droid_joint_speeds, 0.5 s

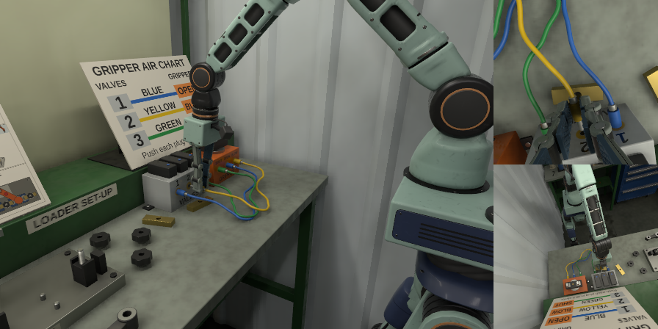R joints -7 40 2 97 -4 37 10, 577 81 68, 11 0 -99, -3 100 0, 14. Torso joints 430. Camera 29 751 443, 49 -80 -35, -85 -52 1

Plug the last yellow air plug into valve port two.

[0.01, 0.05, 0.00, -0.10, 0.00, 0.05, -0.01, 1.00, 0.000]
